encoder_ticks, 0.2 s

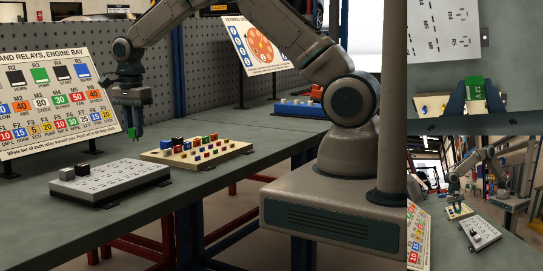R joints -10 40 -3 82 2 58 -82, 641 90 963, -1 -1 -100, 100 -1 -1, 27. Torso joints 525. Base. Camera -342 1062 1247, 59 -78 -22, -80 -60 -4
1929,2505,2019,2982,2067,2713,1118,27,525,0,0,2048

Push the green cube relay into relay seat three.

1872,2518,2027,2958,2064,2724,1182,17,525,0,0,2048
